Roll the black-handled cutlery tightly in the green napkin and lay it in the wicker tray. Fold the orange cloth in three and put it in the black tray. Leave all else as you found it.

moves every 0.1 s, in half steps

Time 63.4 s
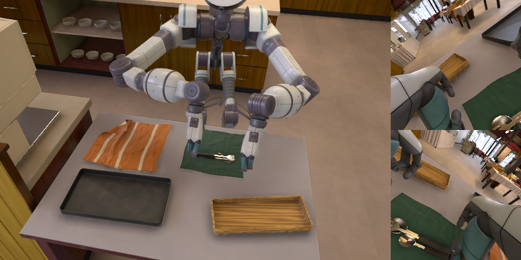C542 R501731475501600502480503402019t524531633i525586635m509554592e415694569 L555730456501600505521495598020t524470633i525413635m508446593e635710559

R415492472506500499500m500500501
R444496481
R473498492
R491500498
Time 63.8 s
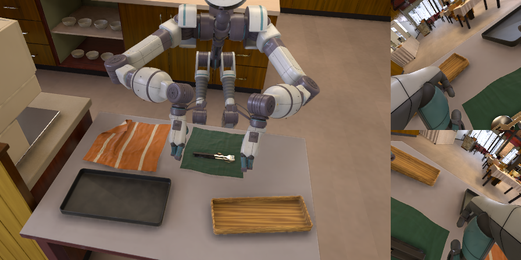C542 R487730471501600505480506402019t524531633i525586635m509554593e410693573 L555730456501600505521495598020t524470633i525413635m508446593e635710559

hold
hold
hold
R503508497 L496510501
R509520494498500500500 L492520500498500500500
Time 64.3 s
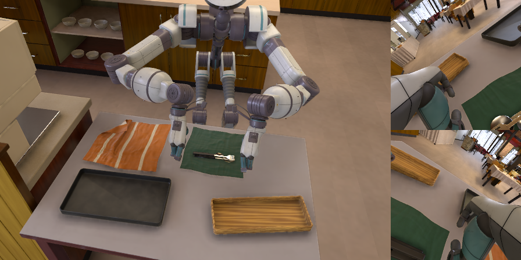C542 R488731470501600505480505402019t524531633i525586635m509554593e410693573 L554732456501600505521495598020t524470633i525413635m508446593e635710559

R514540490496498501500 L487540499496498501500
R516552488494498501500 L483552498494498501500
R514554488494498501500 L483556498494498501500
R510550489494498501500 L487548499
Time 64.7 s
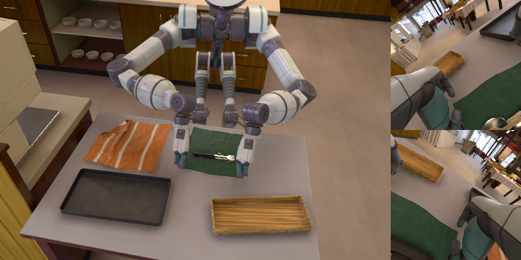C542 R491741468500600501481501402019t524531633i525586635m509554593e412697572 L551742456500600501519499598020t524470633i525413635m508446593e634716561

R507540494 L494540499e504516507
R504530499 L498530500498500500500
R500520500 L500520500
R500512500 L500512500
